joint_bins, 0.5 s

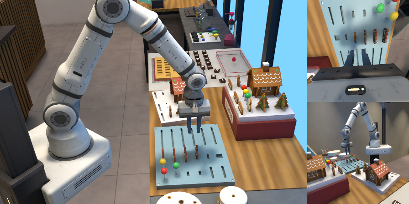R joints 42 27 118 0 36 -84, 400 -311 114, 0 0 -100, -66 75 0, 23. Torso joints 506. Base. Camera -428 -853 874, 63 56 -54, 64 -77 -6

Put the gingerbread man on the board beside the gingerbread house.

140 152 127 131 106 116 52 128 128 128 128
